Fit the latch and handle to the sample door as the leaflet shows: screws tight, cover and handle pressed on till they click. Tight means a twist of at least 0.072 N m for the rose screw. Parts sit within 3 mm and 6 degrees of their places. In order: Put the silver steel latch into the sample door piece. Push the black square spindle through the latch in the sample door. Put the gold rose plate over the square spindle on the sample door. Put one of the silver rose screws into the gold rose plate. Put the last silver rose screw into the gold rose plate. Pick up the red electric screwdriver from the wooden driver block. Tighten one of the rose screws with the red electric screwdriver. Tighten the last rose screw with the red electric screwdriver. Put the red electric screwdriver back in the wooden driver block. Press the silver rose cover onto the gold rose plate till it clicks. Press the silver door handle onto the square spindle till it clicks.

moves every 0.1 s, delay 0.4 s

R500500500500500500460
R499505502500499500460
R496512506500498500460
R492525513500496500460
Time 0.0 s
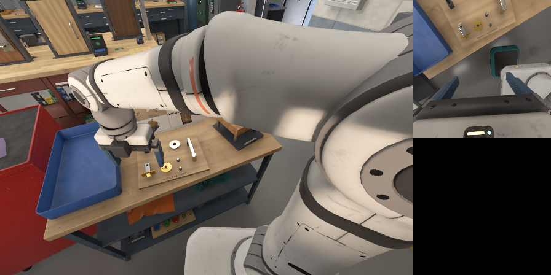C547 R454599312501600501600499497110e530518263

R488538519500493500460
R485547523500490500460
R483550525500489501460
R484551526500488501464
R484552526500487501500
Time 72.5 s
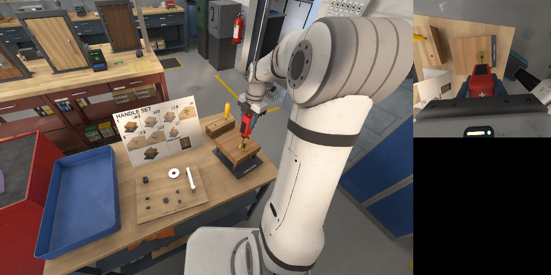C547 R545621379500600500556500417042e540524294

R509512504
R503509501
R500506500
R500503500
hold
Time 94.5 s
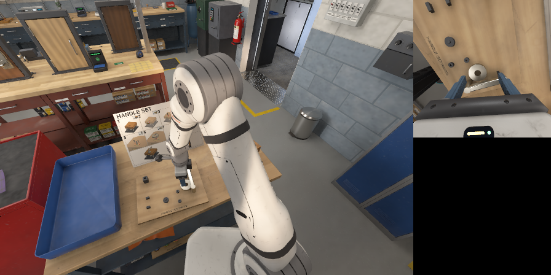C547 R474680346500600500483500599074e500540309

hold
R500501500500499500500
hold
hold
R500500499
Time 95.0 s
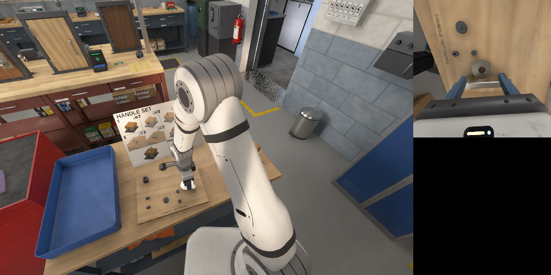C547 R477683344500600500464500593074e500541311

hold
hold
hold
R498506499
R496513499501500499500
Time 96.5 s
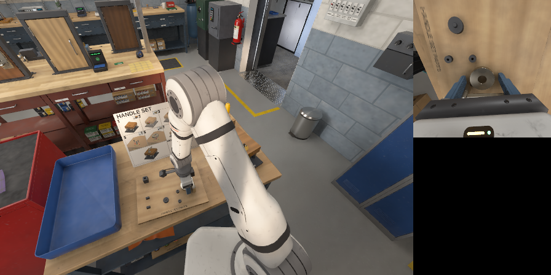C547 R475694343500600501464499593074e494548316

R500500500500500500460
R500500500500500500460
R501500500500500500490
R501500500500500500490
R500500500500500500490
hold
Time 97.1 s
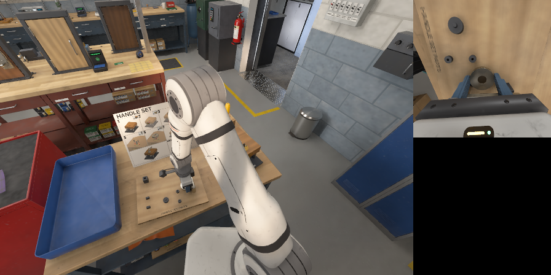C547 R475694343500600501464499593054e494548316

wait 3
R495494499
R490488499500501500500
R486478498500502500500
R487468498500505500500
R492456499500509500500
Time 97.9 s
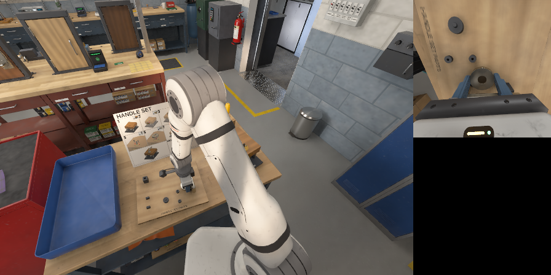C547 R475694343500600501464500593054e494548316

R499449501499512500500
R510448505499513500500
R520452510500513500500
R529463515500514500500
R534473517500515500500
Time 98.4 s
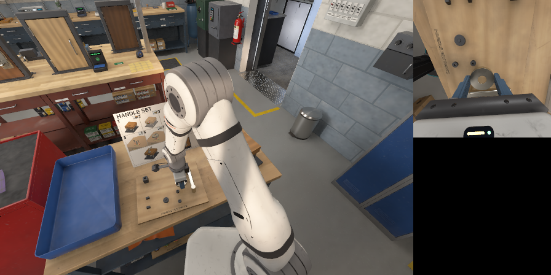C547 R470678342500600501473499596054e500537305

R535482518500516500500
R535487518500518500500
R538489519500519500500
R541490522500519500500
R545491524500519499500
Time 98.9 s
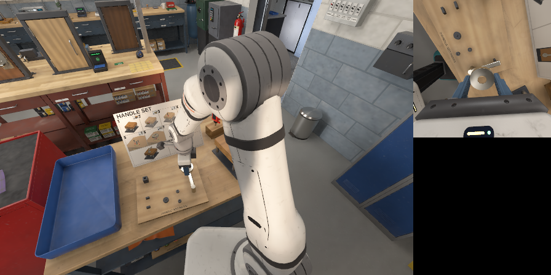C547 R482658349500600501497499600054e514528297

R547492525500519499500
R548493525500519499500
R549494525500519500500
R547495525500519500500
R545497523500519499500
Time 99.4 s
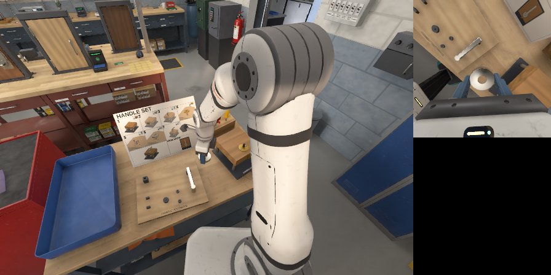C547 R503653359500600500531500595054e524527299

R541498521500520499500
R537499519500519499500
R535501518500518500500
R534503518500515500500
R533507517501512500500
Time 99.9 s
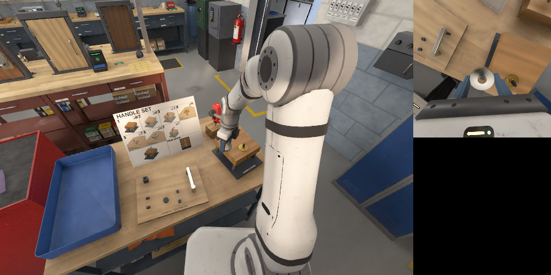C547 R529650372500600500564500577054e534528304

R529511514501509499500
R518511509500506499500
R508509505500503500500
R502505502500502500500
R501503500
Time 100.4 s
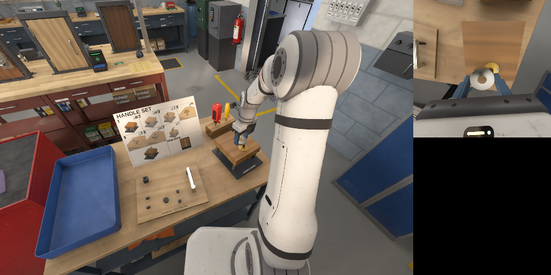C547 R545652380499600500580500560054e541532311

hold
hold
R500500499
hold
hold
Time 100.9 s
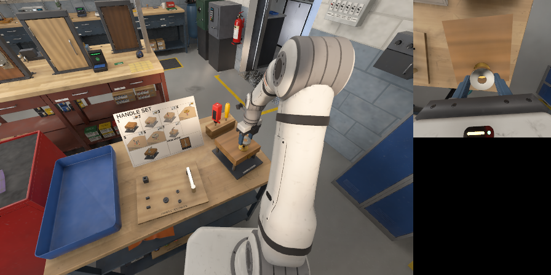C547 R548656382500600500583500556054e542534314

hold
R500503499
R500507498500501500500
R499510498
R500511500
R500513500
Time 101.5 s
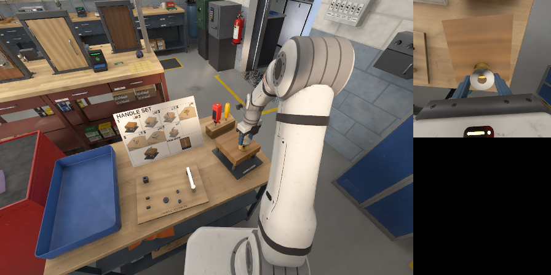C547 R548657382500600500583500556054e542534314

R500515500
R500514500
R500512500
R500509500
R500508500
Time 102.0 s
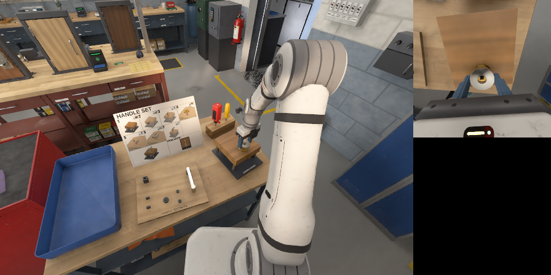C547 R548663381500600500583500555054e542537318

R500506500
R500505499
R501504499
hold
hold
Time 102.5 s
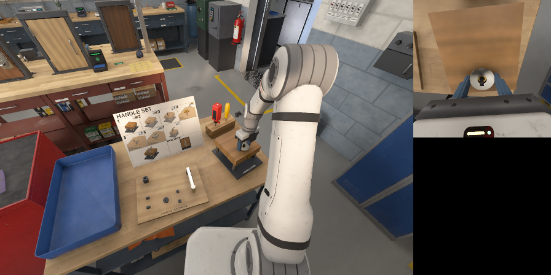C547 R548668382500600500584500555054e542539321

R501502498
R501501498
R501500498
R501499498
hold
hold
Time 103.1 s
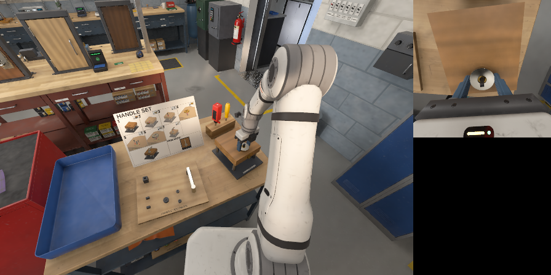C547 R548668382500600501584500555054e542539320

R501499499500500500516
R500500500
hold
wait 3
R500492500
R500483500500500500468
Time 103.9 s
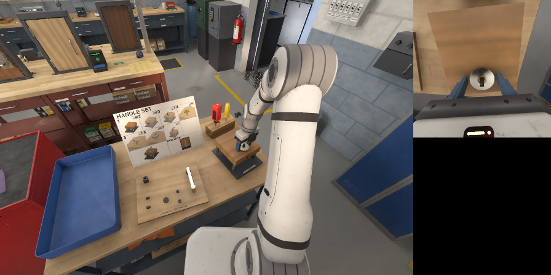C547 R548668382500600501584500555070e542539321

R499471499
R497463497500501500500
R487459491500503500500
R475463483499505500500
R464477475499506500500
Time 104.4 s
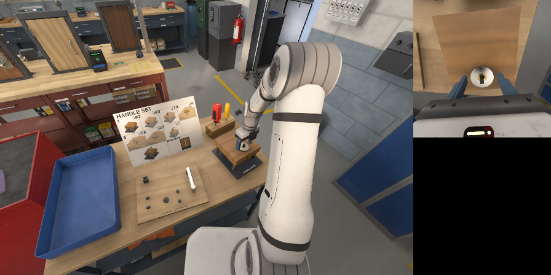C547 R548662382500600501584500555061e542536317

R458494471499506500500
R456508470500506500500
R456514471500506501500
R457518471500505501500
R458521471499505501500
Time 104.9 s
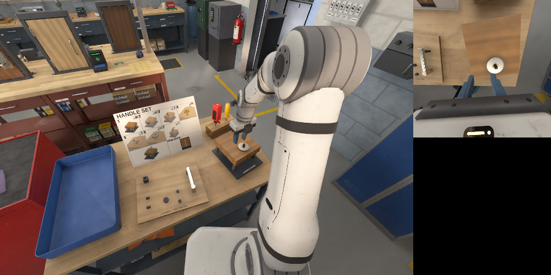C547 R535648373501600500588499548038e536528303

R458524472499504500500
R458524472500504500500
R459524472500505501500
R460525472500505501500
R461526473500505500500
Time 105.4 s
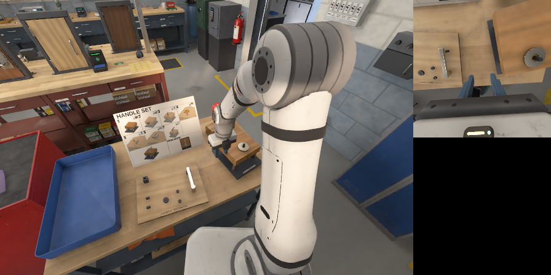C547 R512657358501600500592499540038e526527300

R462526475500504500500
R467523478500503501500
R475519483
R485514490
R492509495
